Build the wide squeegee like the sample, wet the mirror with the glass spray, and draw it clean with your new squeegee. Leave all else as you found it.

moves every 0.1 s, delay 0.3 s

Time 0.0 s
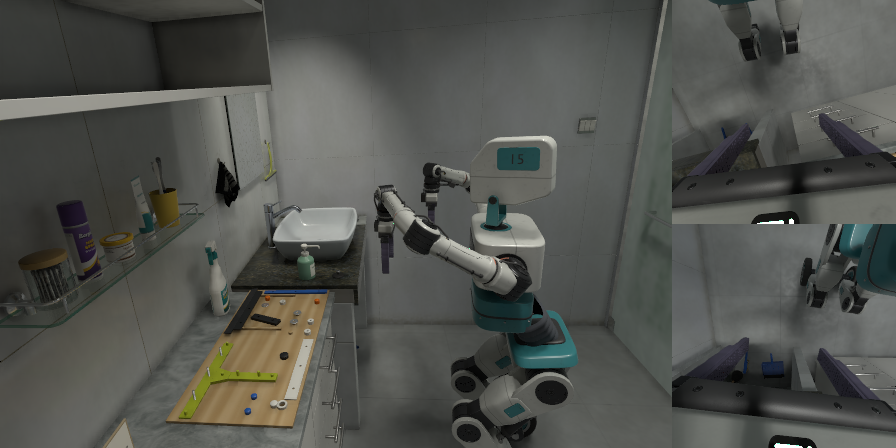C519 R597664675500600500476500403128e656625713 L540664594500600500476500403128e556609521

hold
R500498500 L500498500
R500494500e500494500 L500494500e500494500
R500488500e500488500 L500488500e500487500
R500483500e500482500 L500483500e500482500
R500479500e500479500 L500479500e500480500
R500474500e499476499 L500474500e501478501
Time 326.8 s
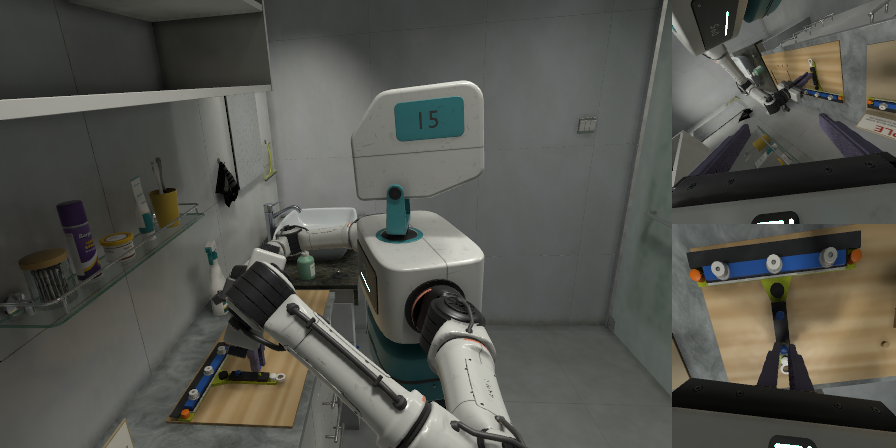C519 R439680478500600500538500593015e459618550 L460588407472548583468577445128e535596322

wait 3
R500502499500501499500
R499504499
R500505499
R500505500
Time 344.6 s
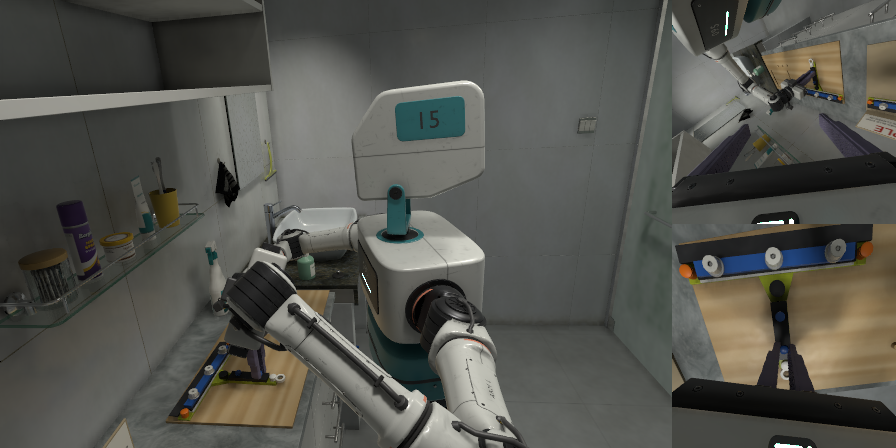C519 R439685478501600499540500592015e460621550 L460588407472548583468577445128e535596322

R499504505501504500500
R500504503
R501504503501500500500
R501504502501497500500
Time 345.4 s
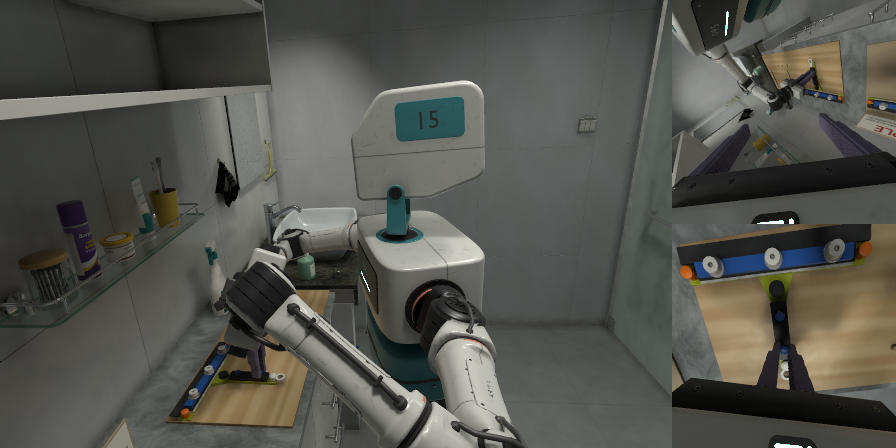C519 R439685478500600499539501592015e460621551 L460588407472548583468577445128e535596322

R501504498500500500500
R501504498500497499500
R500504497500496499500
R500504497499499499500
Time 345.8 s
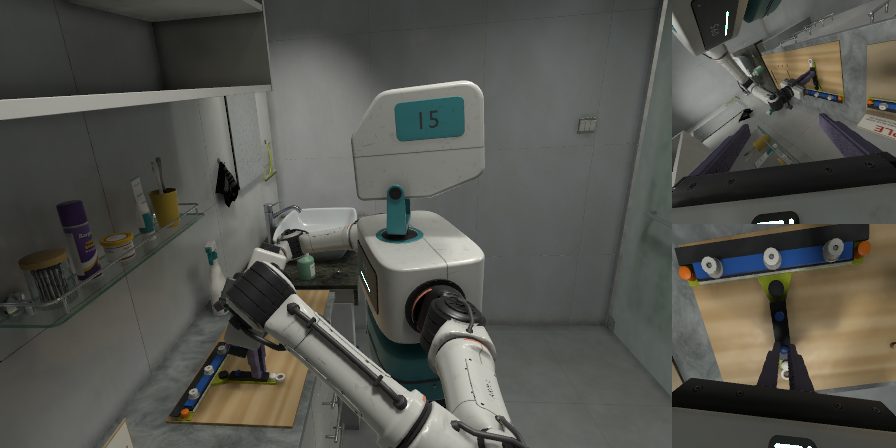C519 R439685478500600500540500592015e460621550 L460588407472548583468577445128e535596322

R499503497499503500500
R499503497499504500500
R498503497499501500500
R498503497499498500500
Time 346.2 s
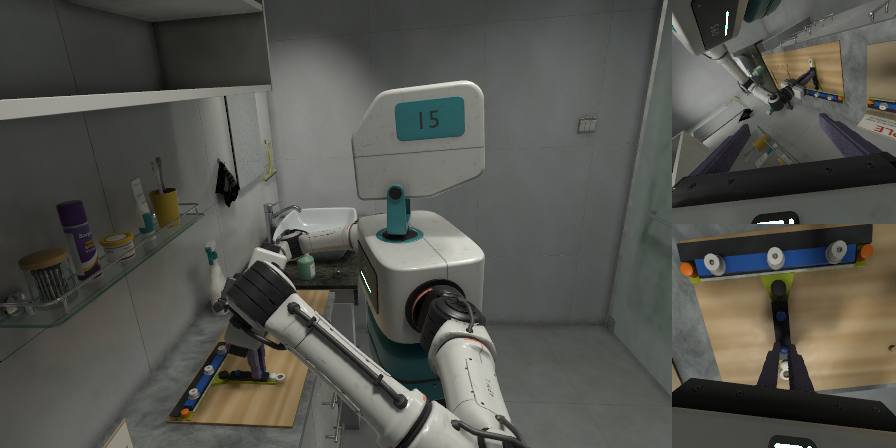C519 R439685478500600501537499593015e460621549 L460588407472548583468577445128e535596322

R497503498499496500500
hold
R498503501499502500500
R498503502500504501500
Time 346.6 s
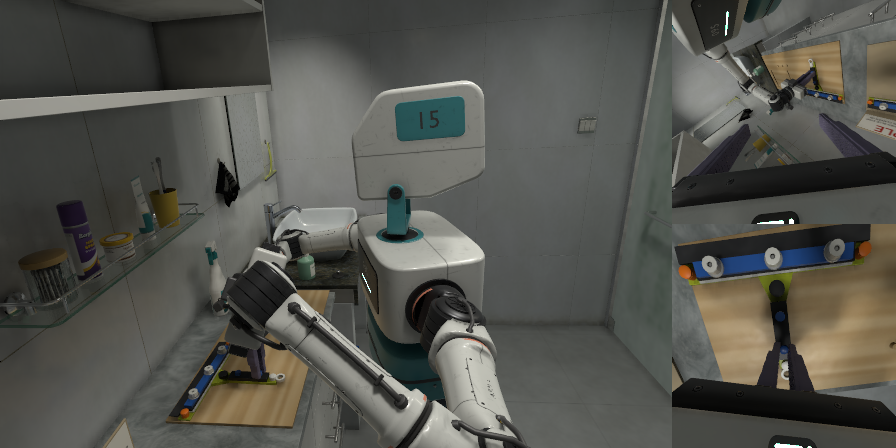C519 R439685478501600501540499592015e460621549 L460588407472548583468577445128e535596322

hold
hold
R498508501500500500500
R498513501500499500500
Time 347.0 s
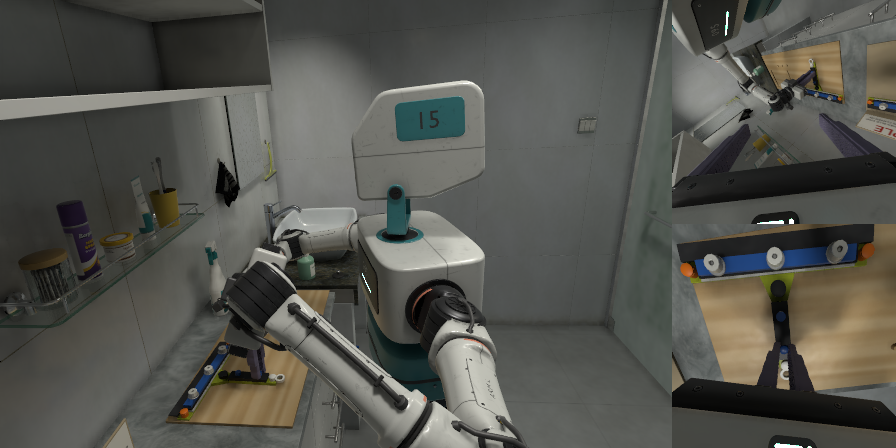C519 R438685477501600500539500592015e460621550 L460588407472548583468577445128e535596322

R498517501
R498521502
R498523502
R498524502
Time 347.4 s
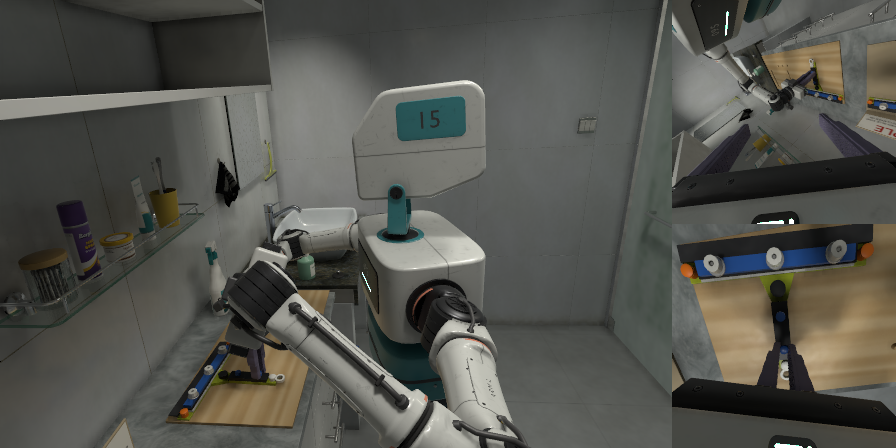C519 R438685477500600499539500592015e460621550 L461588407472548583468577445128e535596322

hold
R498525502
hold
hold
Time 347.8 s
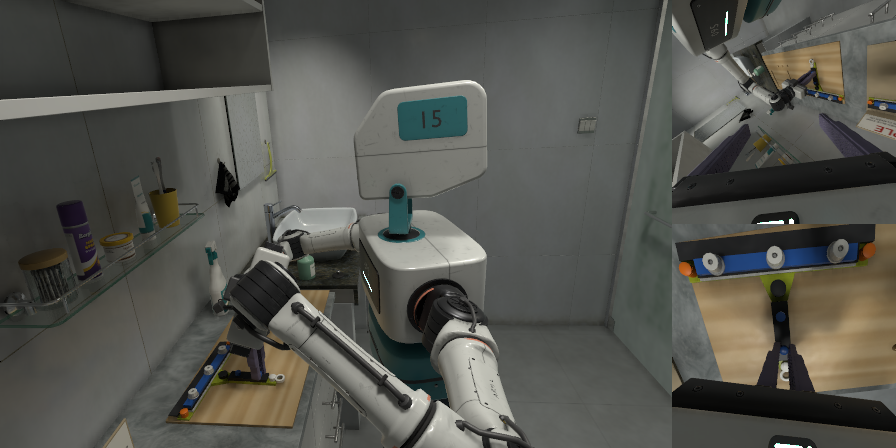C519 R438686478500600500539500592015e460622549 L461588407472548583468577445128e535596322

R498519502
R498514502
R498509502
R498505502500500500510
R498504501500500500509
hold
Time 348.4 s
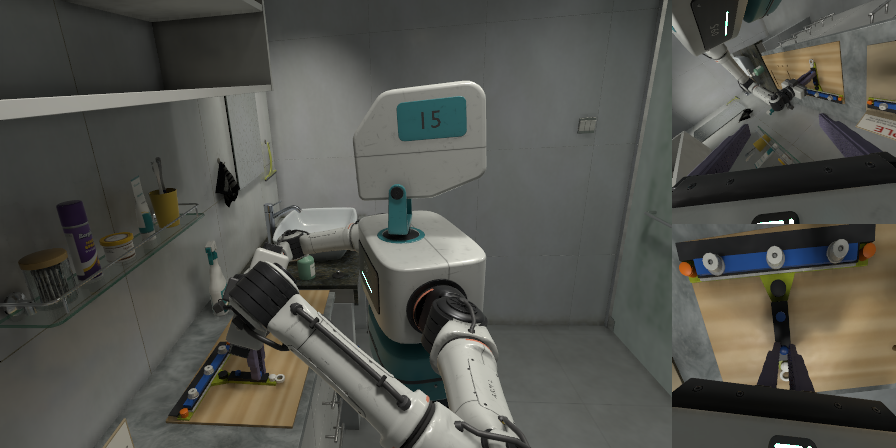C519 R438686478500600500539500592015e460622550 L461588407472548583468577445128e535596322

hold
R500503501
R500502501
R499498501
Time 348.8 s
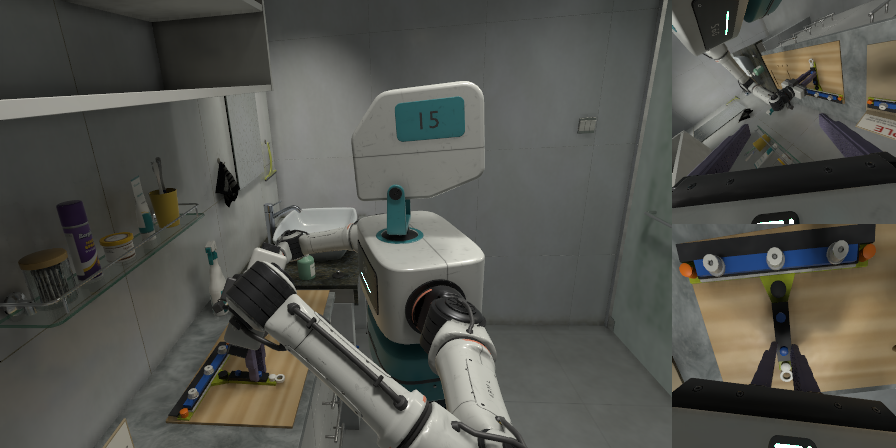C519 R438686478500600500539500592025e460622550 L460588407472548583468577445128e535596322

R500490501
R500481500
R500473500500498500500
R500468500500495500500
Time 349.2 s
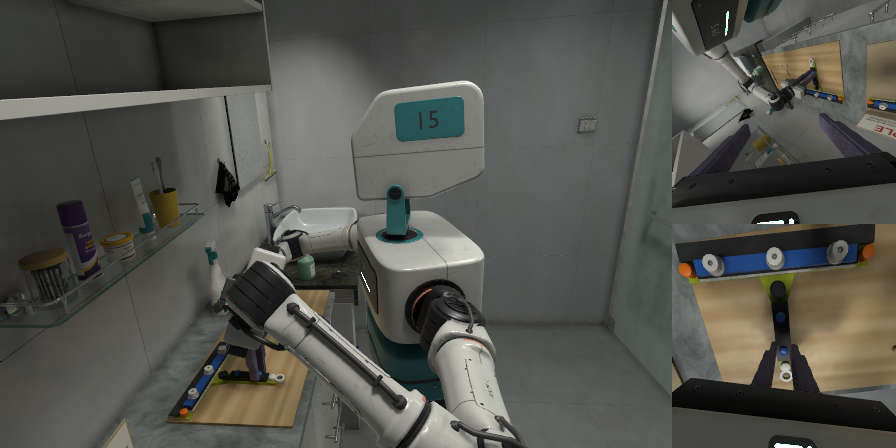C519 R438686478500600500539500592024e460622550 L460588407472548583468577445128e535596322

R500469500500489500500
R501473501501483500500
R501479501501476500500
R501484501500471499500
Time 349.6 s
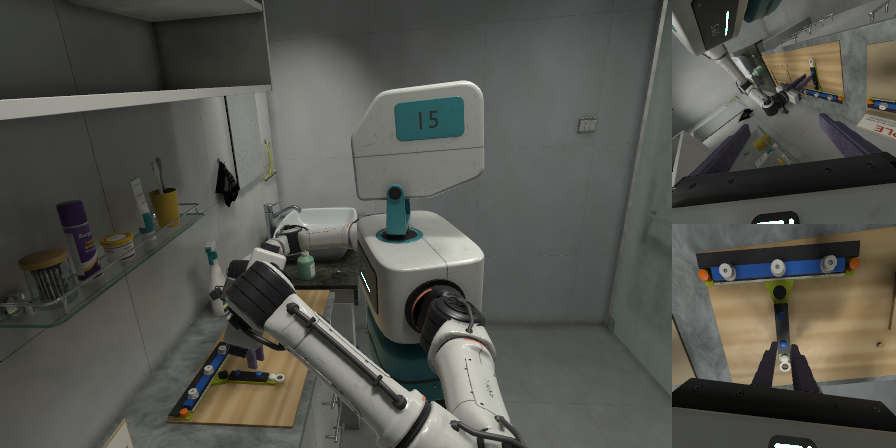C519 R438674478500600500535500594024e459617550 L460588407472548583468577445128e535596322

R500486501500468499500
R500486502500467500500e500480504
R501486502500466500500e500480503
R501486502500466500500e500488501
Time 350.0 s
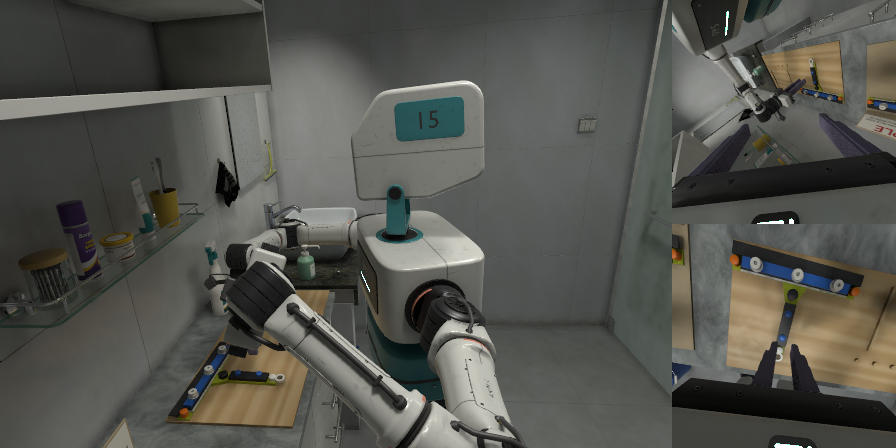C519 R438665478500600500502500600024e458612549 L460588407472548583468577445128e535596322

R501487501500467500500
R500487501500467500500e501487501 Le500500500
R501486502500466500500e501483501
R501486502500466500500e501487501
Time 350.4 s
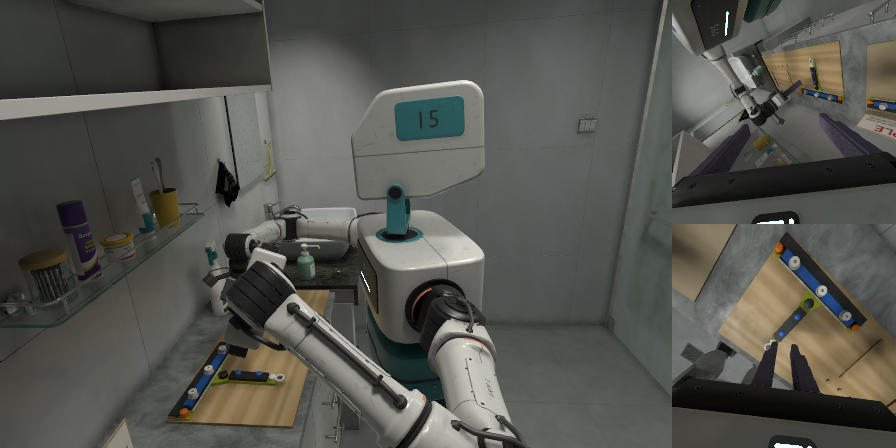C519 R439658479500600500453500588024e458605550 L460588407472548583468577445128e535596322

R501486501500467500500e501490501
R500487501500467499500e502485502
R500486502500466499500e502487502
R501486502500466500500e501492500
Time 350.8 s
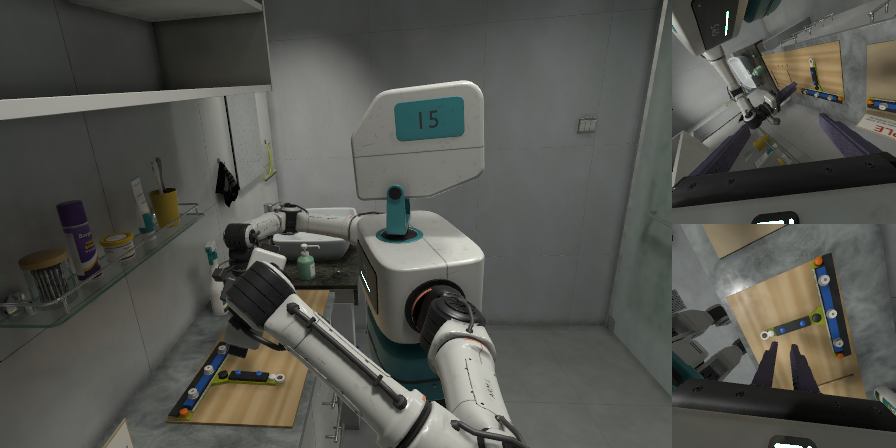C519 R439652480500600500416500554024e458600551 L460588407472548583468577445128e535596322

R501486502500467500500e502489501
R501486501500467500500e503484501
R500486501501467500500
R500487502501466501500e502488499
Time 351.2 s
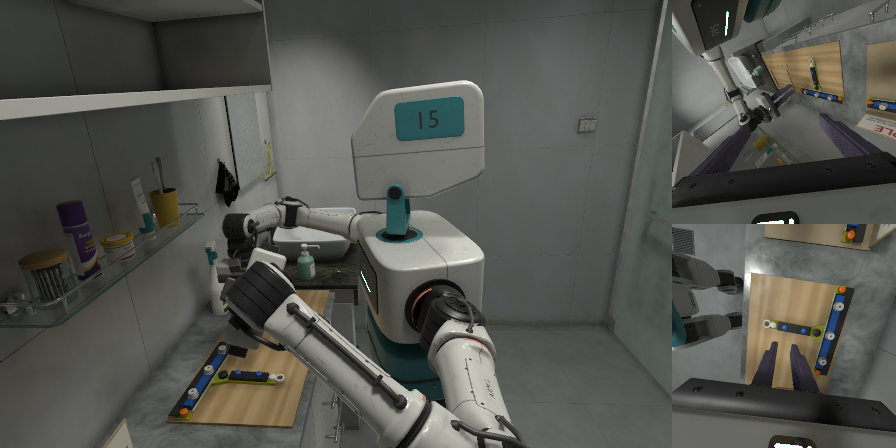C519 R439646480500600500400500506024e459595551 L460588407472548583468577445128e535596322

R500487502501466502500e504484501
R500486502502467504500
R499486502503468506500
R498486502503468508500e506486504
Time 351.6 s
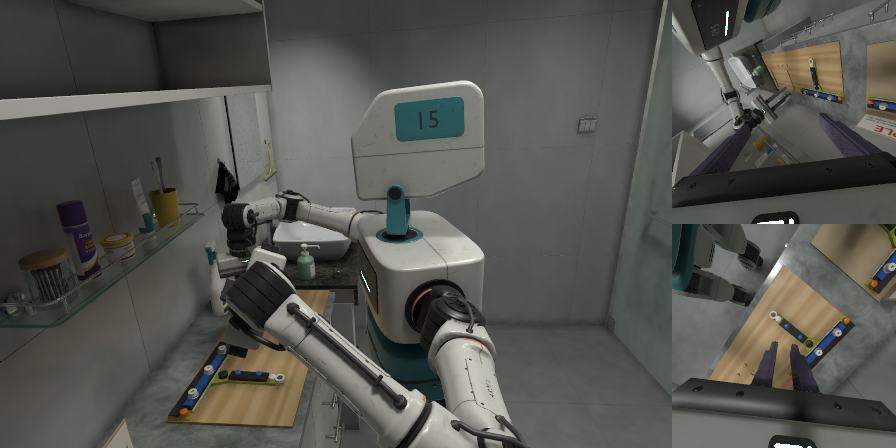C519 R439640481499600500410500457024e460589551 L460588407472548583468577445128e535596322

R498486501503467509500e508484506
R499486501503467509500e507490507
R498486501503468508500
R498486501503468508500
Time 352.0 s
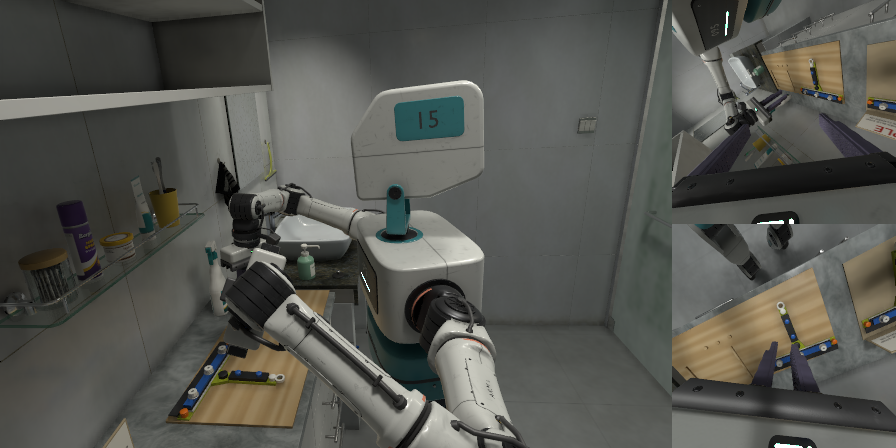C519 R439634482490599502441495419024e462583552 L460588407472548583468577445128e535596322

R499486500503468509500
R499487499503470509500
R499489499503475507500
R499492500502481505500
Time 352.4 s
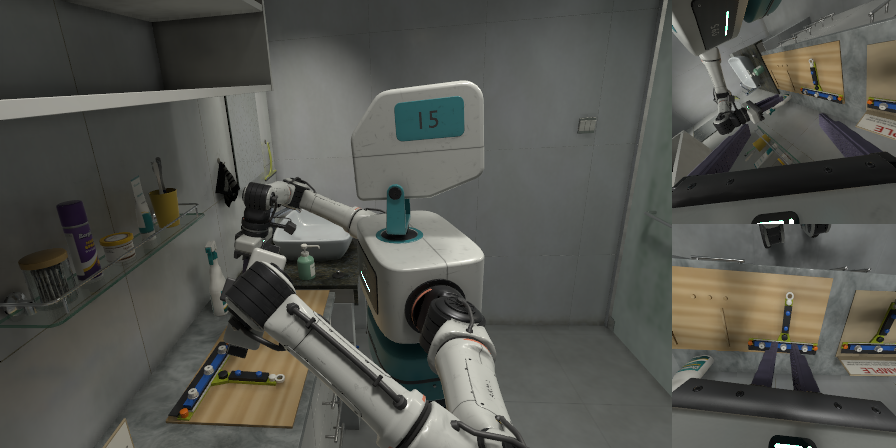C519 R438628482477597498487495401024e465581556 L460588407472548583468577445128e535596322

R499495500501488503500
R500498500501494501500
hold
R500500500500500500500
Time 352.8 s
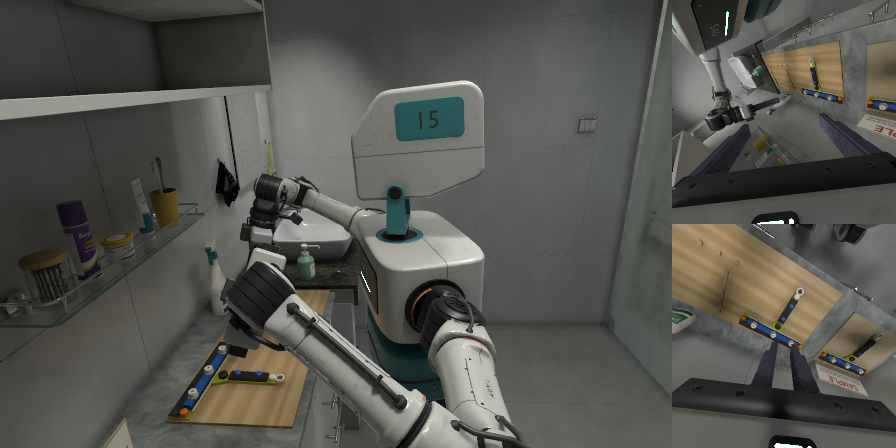C519 R438623482469595492523499403024e467582560 L460588407472548583468577445128e535596322

hold
hold
B500500498
B500500494
B500500488
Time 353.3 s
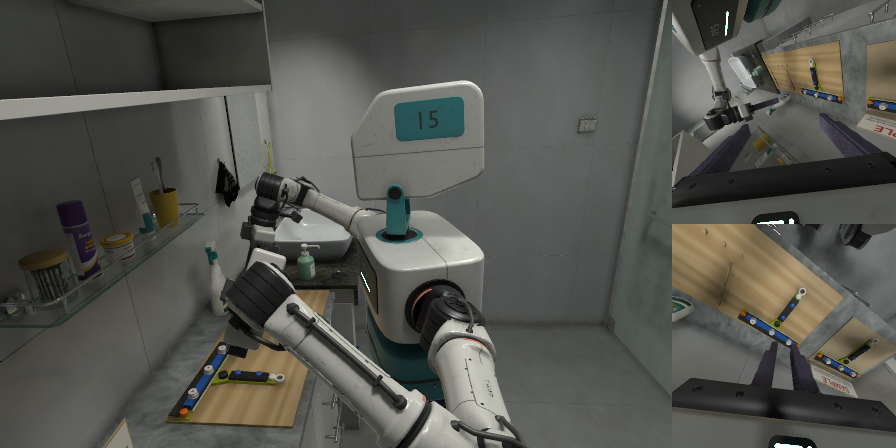C519 R438622482468594490531500405024e467582560 L460588407472548583468577445128e535596322

B500500482
B500500475
B500500468
R500500501 L500500501 B500500462
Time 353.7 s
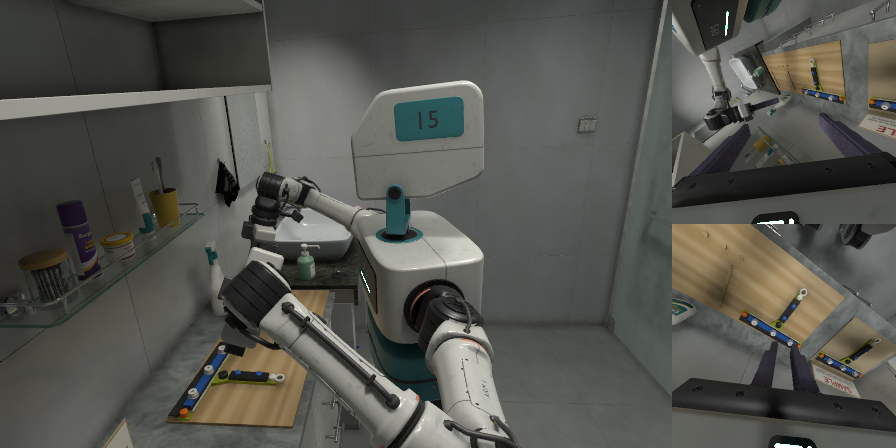C519 R438622484467594490529500404024e469582562 L459588409474548584467577446128e533596322

B500500457
B500500452
B500500446
B500500441
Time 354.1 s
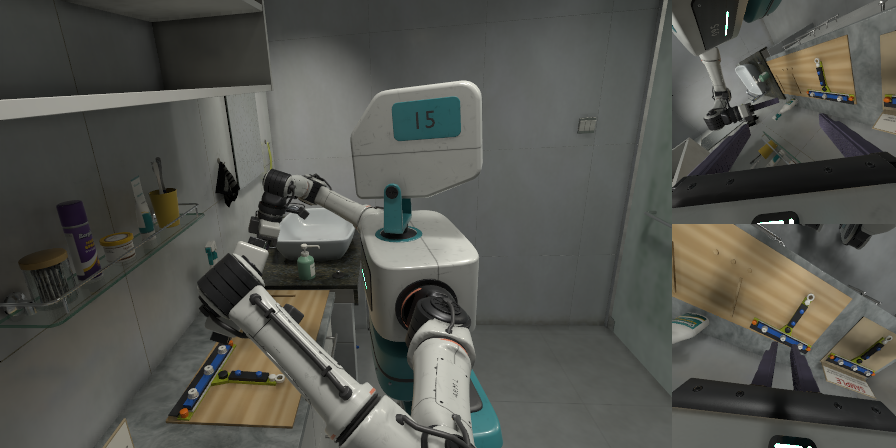C519 R441622494467594493520500402024e479582569 L455588417482548586462577449128e520596324

L499500501 B500500437
R500500501 B500500433
B500500429
B500500426
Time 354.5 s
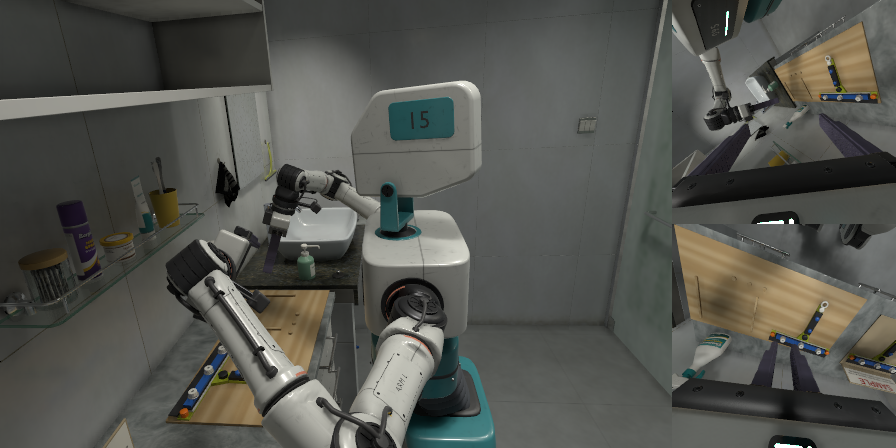C519 R447622509466594498506500400024e497582579 L450588431494548588456577455128e499596331

B500500423
B500500420
B500500418
B500500417
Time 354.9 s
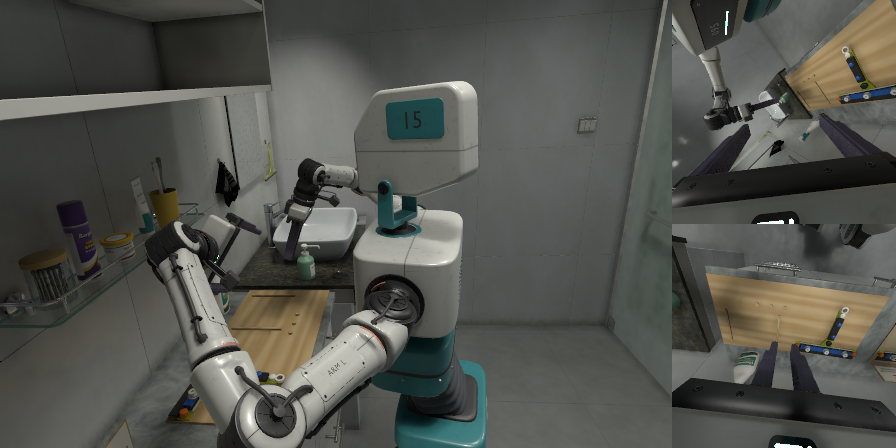C519 R461622532466594506483500402024e524582587 L445588455515548587446577466128e472596344

B500500416
B500500415
B500500416
B500500416
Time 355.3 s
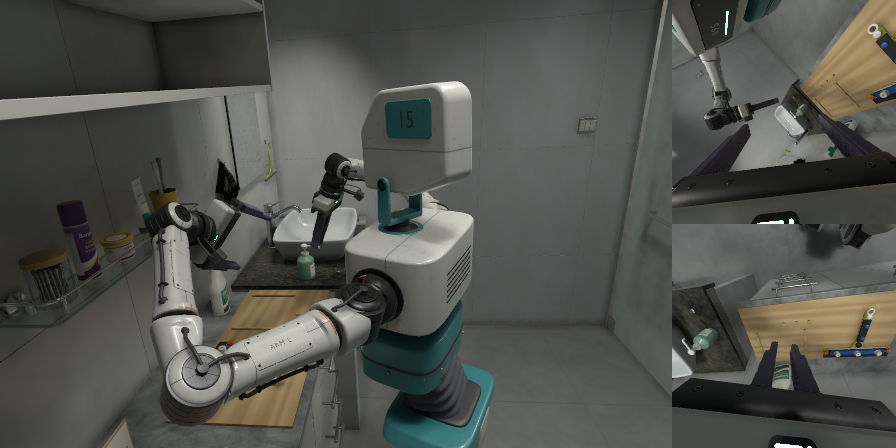C519 R482622551469594514459500409024e556582589 L448588481536548580440577481128e446596367

B500500417
B500500419
B500500421
B500500423
